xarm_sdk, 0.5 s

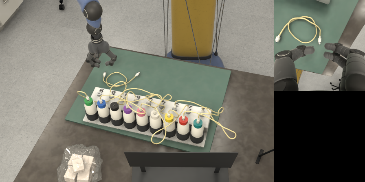R 741 -486 86, 0 1 -100, 0 -100 -1, 27, tips 0 -25 159, 15 24 160, -15 24 160. Base. Camera 2120 -38 1548, -63 -13 -77, -10 99 -8
arm.set_servo_cartesian([740.8, -486.4, 86.0, -179.4, -0.1, 0.2])
arm.set_gripper_position(149)
arm.move_thumb(0.0, -25.4, 159.0)
arm.move_index(15.2, 23.7, 159.9)
arm.move_middle(-15.2, 24.0, 160.2)
base.move(0.0, 0.0, 0.0)

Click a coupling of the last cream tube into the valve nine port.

arm.set_servo_cartesian([750.0, -487.9, 76.1, -178.2, -0.2, 0.3])
arm.set_gripper_position(148)
arm.move_thumb(0.0, -25.5, 159.0)
arm.move_middle(-15.2, 24.2, 160.0)
